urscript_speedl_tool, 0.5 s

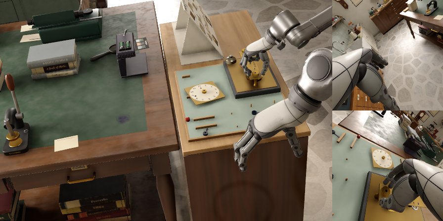R 212 1073 1604, 1 100 1, -96 1 27, 35, tips 14 25 134, 26 76 135, 6 76 135, -11 44 67. L 129 737 783, 0 100 0, 100 0 9, 104, tips 9 10 133, 25 -112 135, 6 -113 135, -11 -113 131. Base. Camera 1172, -8 60 79, 99 13 0

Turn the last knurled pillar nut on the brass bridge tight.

speedl(in_tool([-0.001, 0.002, 0.001, 0.00, -0.01, -1.54]), a=5) # right
rq_move(169) # right
set_thumb([0.000, 0.000, 0.000]) # right
set_index([0.000, 0.000, 0.000]) # right
set_middle([0.000, 0.000, 0.000]) # right
set_ring([0.000, 0.000, 0.002]) # right
speedl(in_tool([0.000, -0.002, 0.001, 0.00, 0.00, 0.00]), a=5) # left
rq_move(0) # left
set_thumb([0.000, 0.000, 0.000]) # left
set_index([0.000, 0.000, 0.000]) # left
set_middle([0.000, 0.000, 0.000]) # left
set_ring([0.000, 0.000, 0.000]) # left
set_base([0.000, 0.000, 0.000])
